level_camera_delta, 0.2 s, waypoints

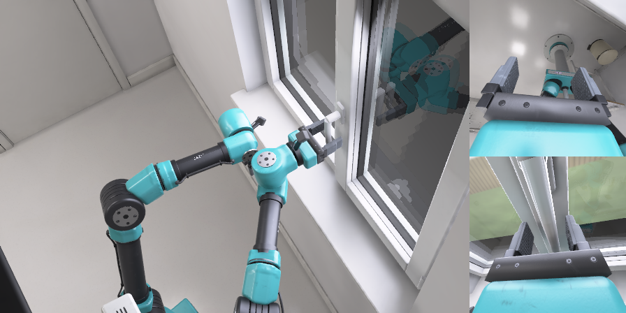R 68 1202 765, 88 0 47, 47 3 -88, 58. L -193 1433 844, 0 100 0, 63 0 -78, 94. Camera 2686, -13 85 51, 99 15 0

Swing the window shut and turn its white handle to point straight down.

R478501489500500500536 L499500500
